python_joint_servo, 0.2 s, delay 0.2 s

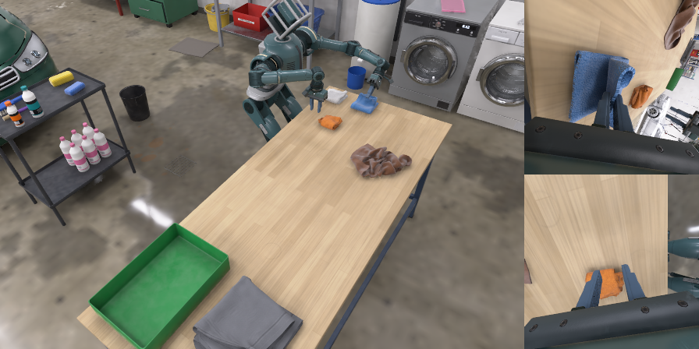R joints 131 55 -121 105 -68 88 -47, 432 -279 149, 1 0 -100, -100 -1 -1, 34. L joints 73 38 -68 72 117 -71 26, 564 113 60, 1 -76 -65, 1 -65 76, 7. Torso joints 264. Base. Camera 1280 -1814 1350, -45 56 -69, 80 60 -4
right.servo_j([2.285, 0.963, -2.105, 1.840, -1.185, 1.542, -0.819])
right.gripper.move(0.034)
left.servo_j([1.266, 0.668, -1.189, 1.262, 2.047, -1.240, 0.453])
left.gripper.move(0.007)
torso.move(0.264)
base.move(0.000, 0.000, 0.000)

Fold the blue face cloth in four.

left.servo_j([1.223, 0.687, -1.174, 1.230, 2.061, -1.255, 0.376])
